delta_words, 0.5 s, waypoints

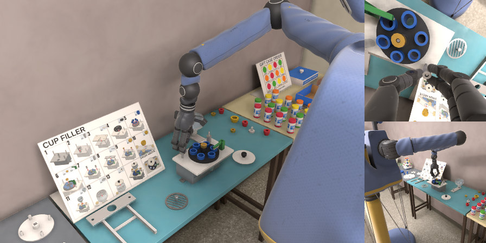R -9 795 1118, -11 99 2, -43 -3 -90, 7, tips 0 -16 176, 15 14 178, -15 14 178. Base. Camera 961, -1 52 86, 100 1 0

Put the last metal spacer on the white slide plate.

R down 13 tipaway 0 close 7t500511495i500491497m500491497
